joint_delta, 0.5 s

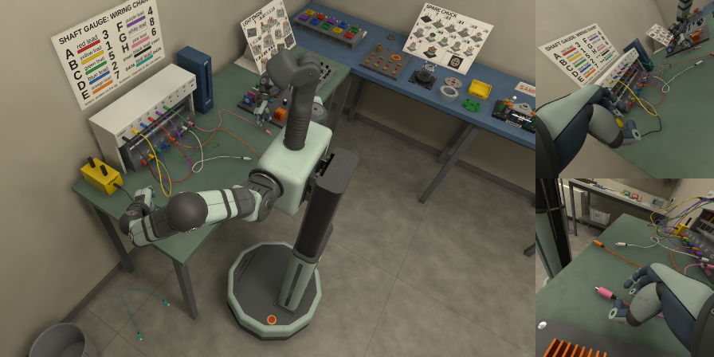R joints 98 53 -1 58 -47 -77 -71, 349 -432 896, -50 14 -85, 28 96 0, 14, tips 14 21 91, 14 58 91, 5 37 63, -8 34 56. L joints 170 45 -38 118 -38 -36 -70, 393 300 1102, 5 -41 -91, -67 66 -34, 14, tips 14 -21 90, 14 -58 91, 6 -37 62, -8 -34 55. Torso joints 807. Base. Camera -178 748 2106, 23 -57 -79, -88 -47 8

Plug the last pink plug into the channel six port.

R509479448537476550493501t500500500i500500500m500500500r500500500 L500500500500500500500499t500500500i500499500m500501500r500500500 B500500500
